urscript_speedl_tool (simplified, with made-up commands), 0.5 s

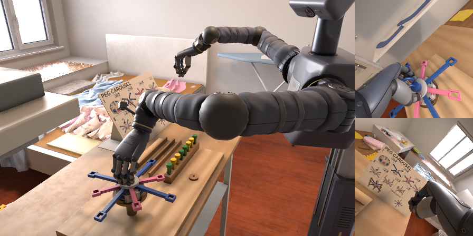R 14 340 1240, -13 99 4, -93 -14 35, 0, tips 14 39 123, 21 48 125, 4 50 125, -12 51 122, -28 53 109. L -146 480 660, -1 100 0, 55 0 83, 34, tips 15 -22 124, 21 -71 126, 4 -72 126, -13 -72 122, -28 -74 109. Base. Camera 1486, 0 41 91, 100 0 0

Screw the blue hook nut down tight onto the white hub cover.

right: speedl(in_tool([0.000, 0.000, 0.000, 0.00, 0.00, 0.00]), a=5)
right: rq_move(255)
right: set_thumb([0.000, 0.000, 0.000])
right: set_index([0.000, 0.000, 0.000])
right: set_middle([0.000, 0.000, 0.000])
right: set_ring([0.000, 0.000, 0.000])
right: set_little([0.000, 0.000, 0.000])
left: speedl(in_tool([0.001, -0.002, 0.001, -0.01, 0.00, -1.78]), a=5)
left: rq_move(163)
left: set_thumb([0.000, 0.000, 0.000])
left: set_index([0.000, 0.000, 0.000])
left: set_middle([0.000, 0.000, 0.000])
left: set_ring([0.000, 0.000, 0.000])
left: set_little([0.000, 0.000, 0.000])
set_base([0.000, 0.000, 0.000])
